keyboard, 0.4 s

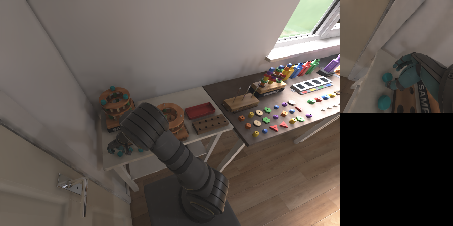R -275 699 318, 0 100 0, -100 0 0, 41, tips 13 13 105, 20 66 105, 5 66 105. Base. Camera 743, 0 76 64, 100 0 0

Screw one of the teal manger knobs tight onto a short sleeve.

> f26 w2 x7 thumb 0 3 0 index 0 -4 0 middle -1 -1 1
